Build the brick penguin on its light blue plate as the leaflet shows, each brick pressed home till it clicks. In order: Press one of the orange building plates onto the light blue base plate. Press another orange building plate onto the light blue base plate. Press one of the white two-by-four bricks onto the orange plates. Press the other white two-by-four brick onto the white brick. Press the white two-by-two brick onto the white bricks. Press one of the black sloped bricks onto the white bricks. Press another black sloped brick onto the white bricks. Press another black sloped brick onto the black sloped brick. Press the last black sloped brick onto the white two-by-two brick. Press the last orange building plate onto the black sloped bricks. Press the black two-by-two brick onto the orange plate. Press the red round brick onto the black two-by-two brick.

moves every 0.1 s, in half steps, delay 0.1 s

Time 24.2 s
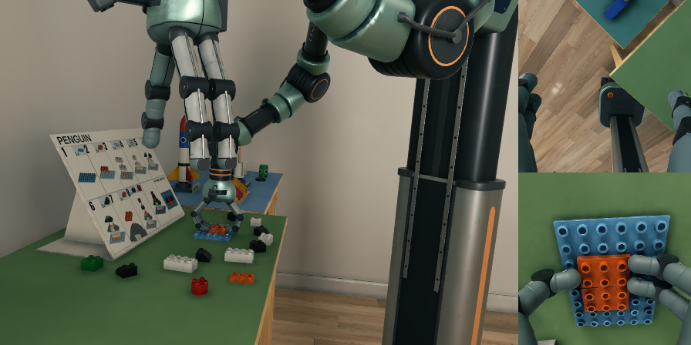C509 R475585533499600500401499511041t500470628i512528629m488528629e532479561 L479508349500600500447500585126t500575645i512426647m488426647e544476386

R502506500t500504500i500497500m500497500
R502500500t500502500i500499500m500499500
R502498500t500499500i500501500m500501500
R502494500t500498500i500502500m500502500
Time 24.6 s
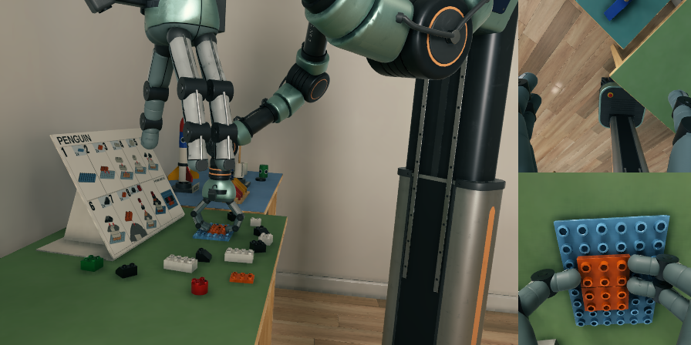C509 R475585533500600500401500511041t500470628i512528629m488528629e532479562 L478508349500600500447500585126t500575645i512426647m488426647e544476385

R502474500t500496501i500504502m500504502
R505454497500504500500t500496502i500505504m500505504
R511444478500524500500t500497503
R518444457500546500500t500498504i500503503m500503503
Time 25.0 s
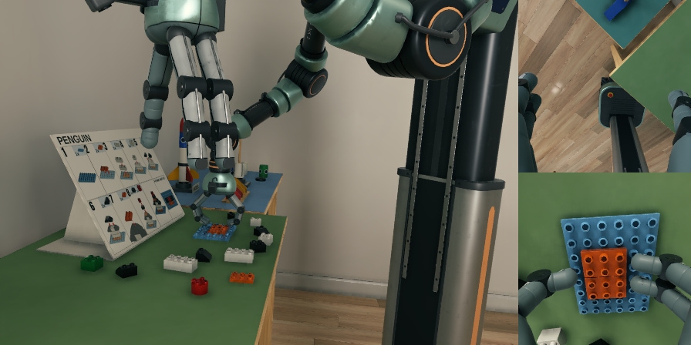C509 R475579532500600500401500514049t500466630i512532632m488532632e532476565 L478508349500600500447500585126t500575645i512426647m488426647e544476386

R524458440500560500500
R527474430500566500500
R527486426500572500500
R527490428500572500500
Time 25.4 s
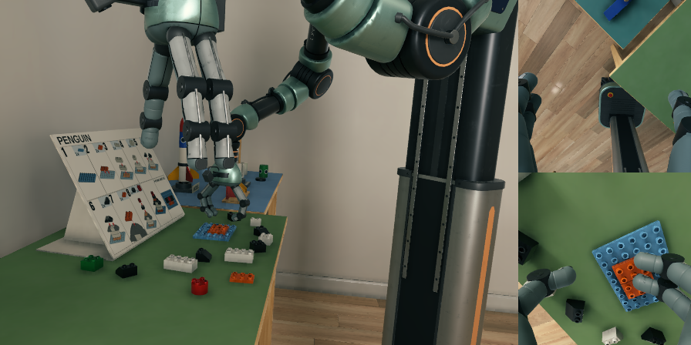C509 R480571519500600500416500555053t500465633i512534634m488534634e535476564 L478508349500600500447500585126t500575645i512426647m488426647e544476386

R529494431500574500500
R526496432500574500500
R527498430500572500500
R527500428500570500500
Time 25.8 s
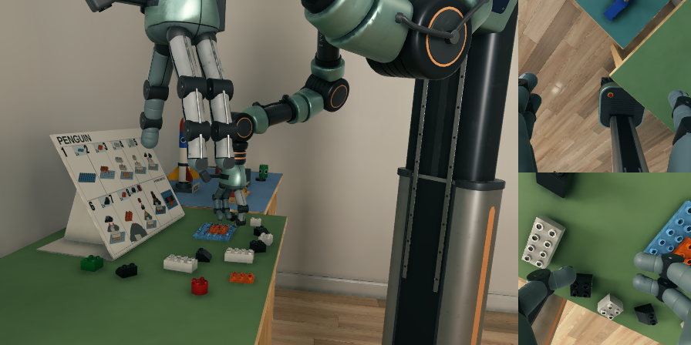C509 R485570505500600500457500590053t500465633i512535634m488534634e545485552 L478508349500600500447500585126t500575645i512426647m488426647e544476386

R527504426500566500500
R529506431500558500500
R522512448500542500500
R514518468500526500500
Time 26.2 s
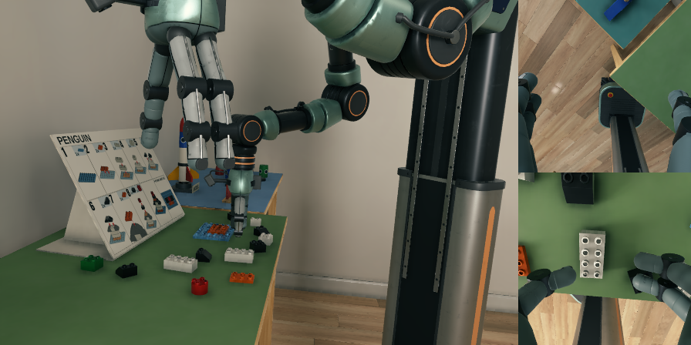C509 R491571490500600500501500600053t500465633i512534634m488534634e554492534 L479508349500600500447500585126t500575645i512426647m488426647e544476386

R505514487
hold
hold
hold
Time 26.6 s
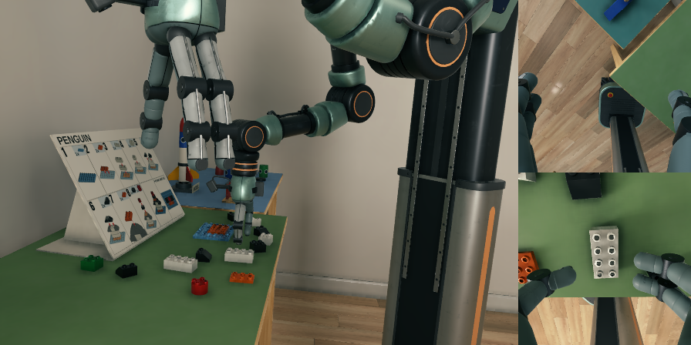C509 R492574487500600500508500600053t500465633i512534634m488534634e556493528 L478508349500600500447500585126t500575645i512426647m488426647e544476386

hold
hold
hold
R502500500
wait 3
R500524500t500506496i500495496m500495496
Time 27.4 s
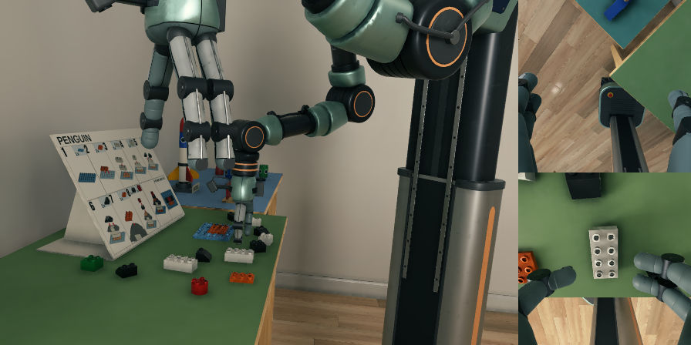C509 R492574487500600500508500600053t500465633i512534634m488534634e556493528 L479508349500600500447500585126t500575645i512426647m488426647e544476386

R500550500500502500500
R501554502
R501544502t500501499i500497499m500497499
R502524500
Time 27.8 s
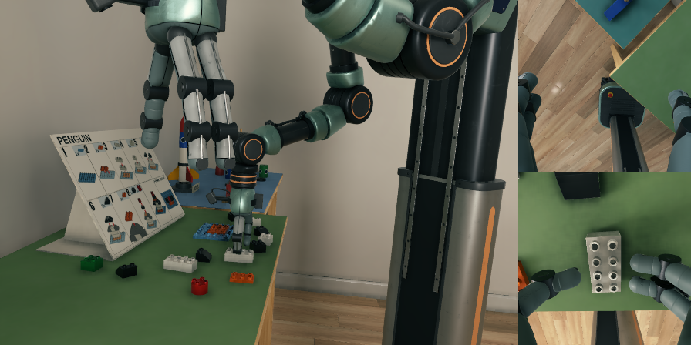C509 R491582487500600500509499600043t500470630i512530631m488530631e554494526 L479508349500600500447500585126t500575645i512426647m488426647e544476386

Rt500501500i500501500m500501500
R502498500t500501500i500499500m500499500
hold
Rt500504500i500496500m500496500
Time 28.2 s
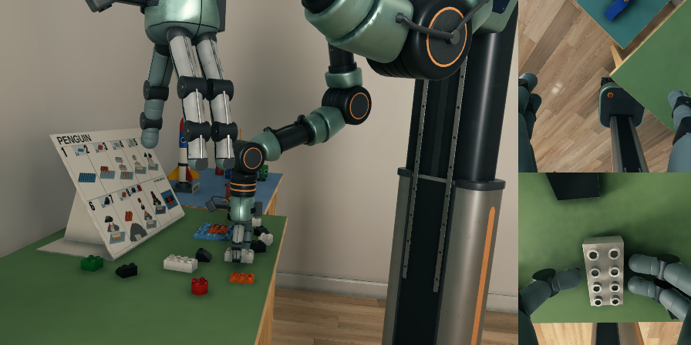C509 R492585487500600500509500600042t500471629i512529630m488529630e554495525 L479508349500600500447500585126t500575645i512426647m488426647e544476386

Rt500505500i500495500m500495500
Ri500495500m500495500
Ri500495500m500495500
Rt500502500i500495500m500495500
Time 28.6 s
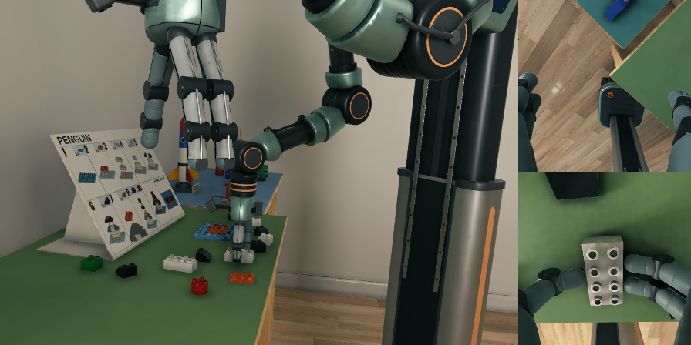C509 R492585487500600500509500600033t500475629i512525630m488525630e554495525 L479508349500600500447500585126t500575645i512426647m488426647e544476386

Rt500502500i500495500m500495500
Rt500500499i500499499m500499499
Rt500506497i500495498m500495498
Rt500512494i500491496m500491496
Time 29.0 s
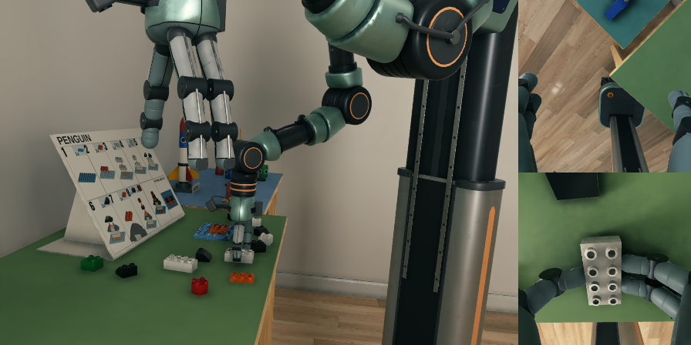C509 R492585487500600500509500600029t500475630i512521631m488521631e554495525 L479508349500600500447500585126t500575645i512426647m488426647e544476386

Rt500513493i500490495m500490495
R500496500t500514494i500488495m500488495
R500474500498498500500
R499452506498494500500
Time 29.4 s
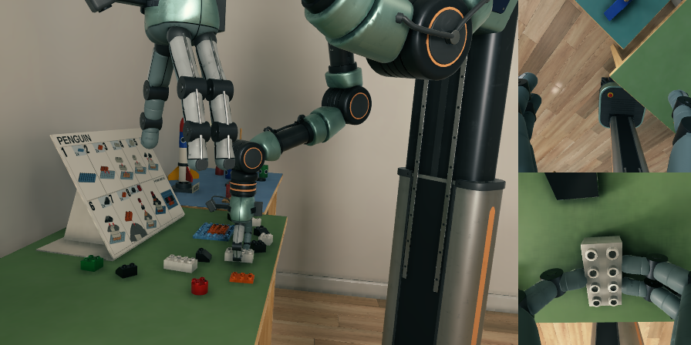C509 R492585487500600500509500600026t500477628i512520630m488520630e554495525 L479508349500600500447500585126t500575645i512426647m488426647e544476386

R493442529500474500500
R484444552500452500500
R478460569500440500500
R474476578500434500500
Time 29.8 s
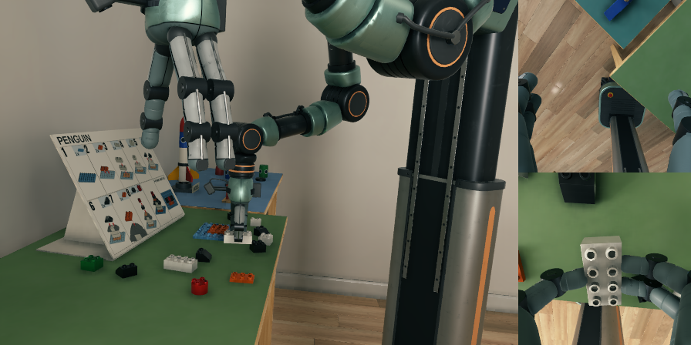C509 R490574492500600500490500600026t500477629i512520630m488520630e553492535 L479508349500600500447500585126t500575645i512426647m488426647e544476386

R473488580500430500500
R472494578500426500500
R474498576500426500500
R476498575500428500500
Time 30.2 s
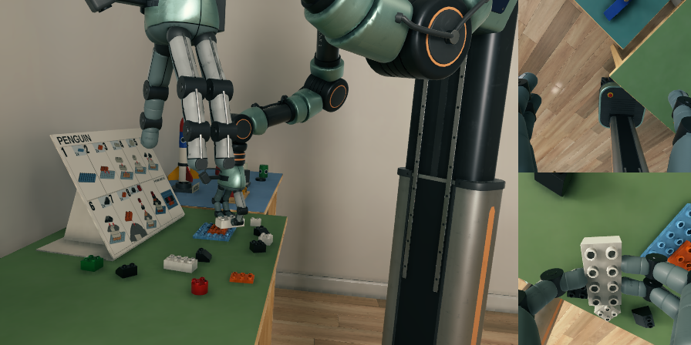C509 R483571509500600500443500582026t500477629i512520630m488520630e543484554 L478508349500600500447500585126t500575645i512426647m488426647e544476386

R476500577500428500500
R473504580500430502500
R473510582500434502500
R474516576500442500500
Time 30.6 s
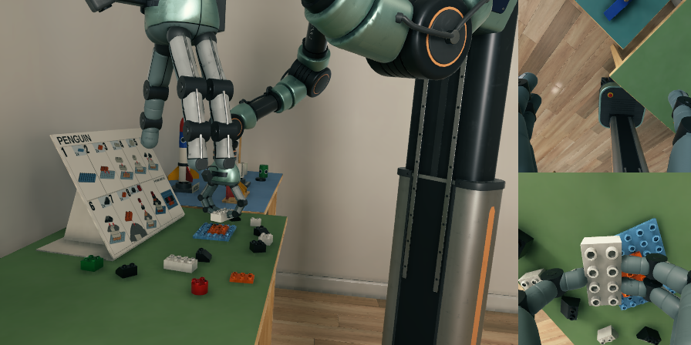C509 R477572525500600500409500542026t500477629i512520630m488520630e533474567 L478508349500600500447500585126t500575645i512426647m488426647e544476386

R484526552500460500500
R493532523500478500500
R501522504
hold
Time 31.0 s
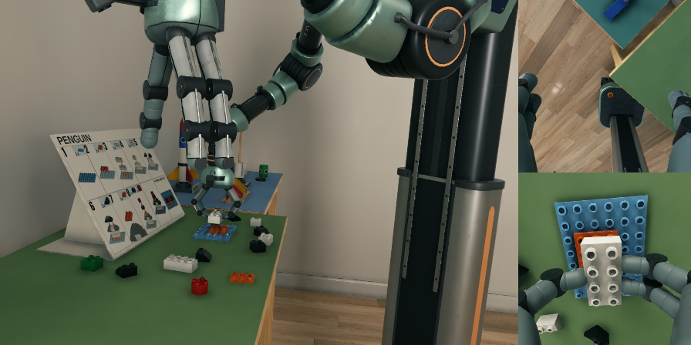C509 R473577537501600500401501513026t500477629i512520630m488520630e528471569 L478508349500600500447500585126t500575645i512426647m488426647e544476386

hold
R502498500
hold
R502506500
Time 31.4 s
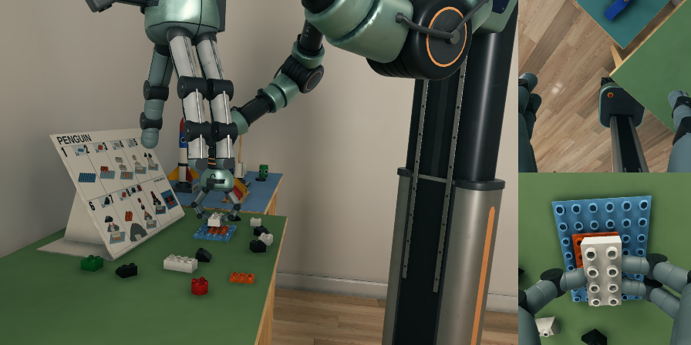C509 R473578537500600500401501512026t500477629i512520630m488520630e529472568 L479508349500600500447500585126t500575645i512426647m488426647e544476386

R500512500
R500512500
R502508500
R500504500
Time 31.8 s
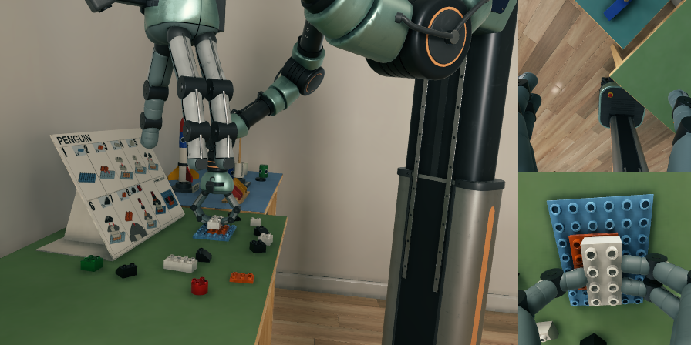C509 R473581537501600500401501512026t500477629i512520630m488520630e529474566 L478508349500600500447500585126t500575645i512426647m488426647e544476386

hold
R502500499
R504500499
R506500501
R505500503
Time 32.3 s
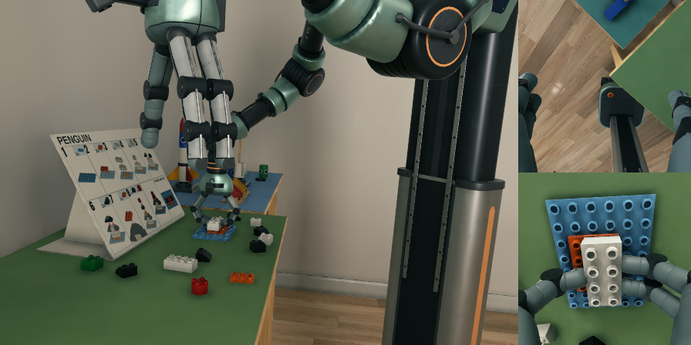C509 R473581537500600500401500512026t500477629i512520630m488520630e529475566 L478508349500600500447500585126t500575645i512426647m488426647e544476386

R505506503
R504512501
R502516500
R502520500
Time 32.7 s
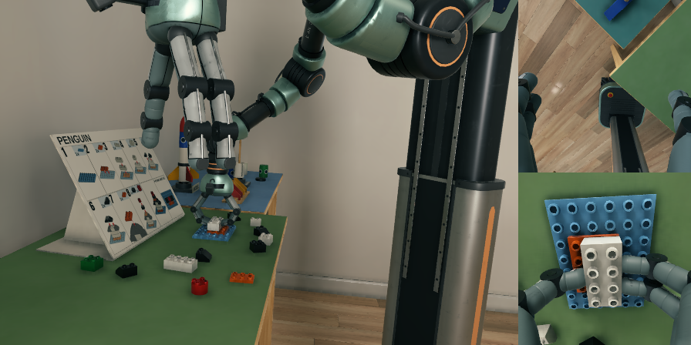C509 R473582537500600500401500512026t500477628i512520629m488520629e529475565 L479508349500600500447500585126t500575645i512426647m488426647e544476386

R504524501
R504524501
hold
hold
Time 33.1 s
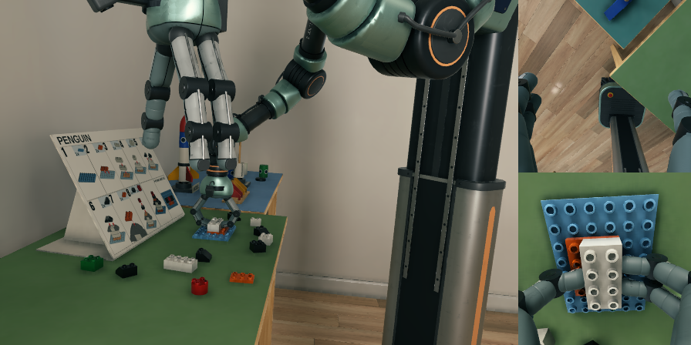C509 R473583537500600500401500512026t500477627i512520628m488520628e530477564 L479508349500600500447500585126t500575645i512426647m488426647e544476386

hold
R501508502t500507498i500494499m500494499
R501500502500500500500t500500501i500499500m500499500
R502500500t500498500i500501500m500501500
R502496500t500497500i500503500m500503500
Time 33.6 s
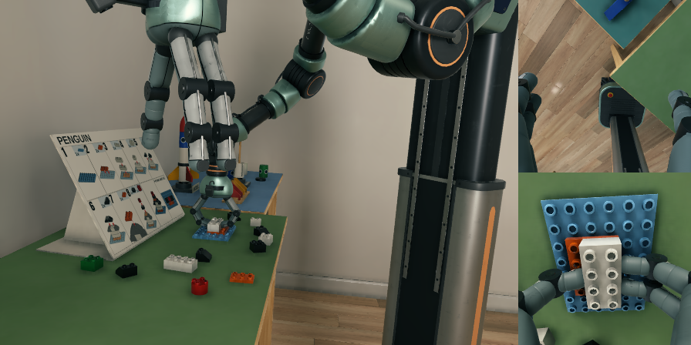C509 R473583537500600500401500512027t500476628i512520629m488520629e529476565 L479508349500600500447500585126t500575645i512426647m488426647e544476385

R502472500t500497501i500504500m500504500
R502448492500494500500t500497501i500504500m500504500
R497446458500476500500t500498499i500503500m500503500
R489454424500458500500t500499500i500503501m500503501
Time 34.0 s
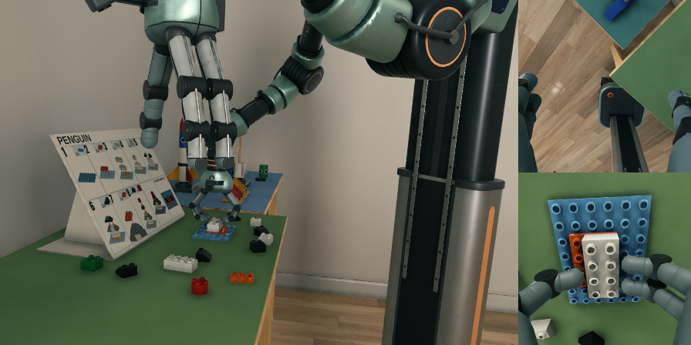C509 R472578537500600500401500510034t500472629i512523629m488523629e528472568 L478508349500600500447500585126t500575645i512426647m488426647e544476386

R483468404500446500500i500503501m500503501
R483480395500438500500t500500501
R485490398500436500500t500500501i500502501m500502501
R484494402500434500500
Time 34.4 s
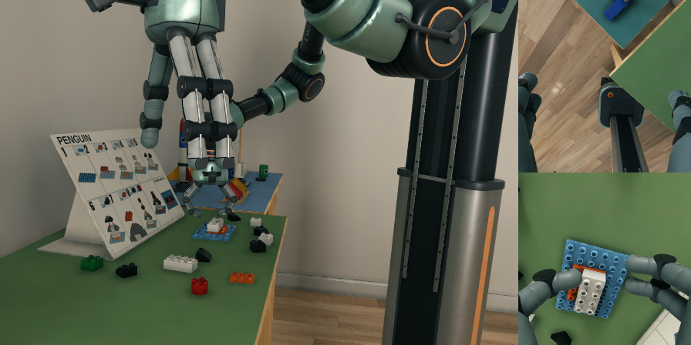C509 R469571518500600500404500473039t500471629i512527630m488527630e529481560 L478508349500600500447500585126t500575645i512426647m488426647e544476386

R484496402500432500500
R484498402500432500500
R486498402500434502500
R484498400500434502500
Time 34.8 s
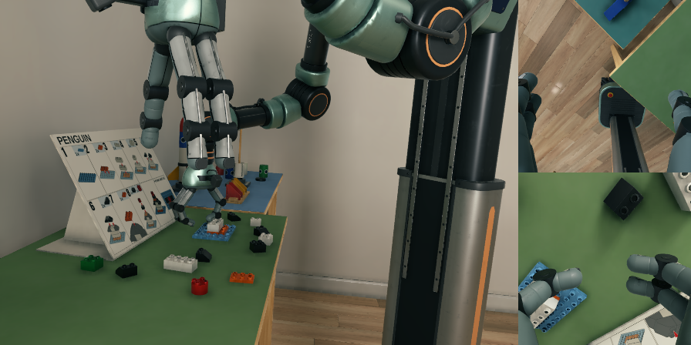C509 R466570498500600500427500432040t500471629i512528630m488527630e531493539 L478508349500600500447500585126t500575645i512426647m488426647e544476386

R485502398500438500500
R485506404500446500500
R489512425500460500500
R492518453500476500500
